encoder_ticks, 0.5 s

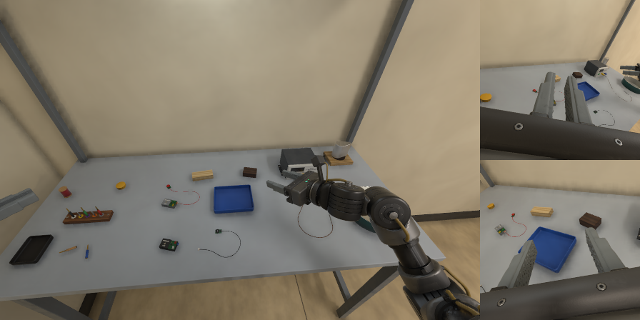R joints 17 32 -6 127 -56 -38 -111, 558 -207 186, 79 49 -36, 52 -86 -3, 64. L joints -26 71 24 118 -16 21 -105, 494 396 296, 71 -70 -7, -69 -71 8, 14. Torso joints 790. Camera 134 -14 646, 75 -12 -65, -16 -99 0
2237,2411,1983,3491,1415,1614,780,64,1749,2861,2317,3393,1870,2289,856,14,790

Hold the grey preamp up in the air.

2376,2281,1818,3316,1369,1580,685,64,1749,2861,2316,3393,1870,2290,856,14,791
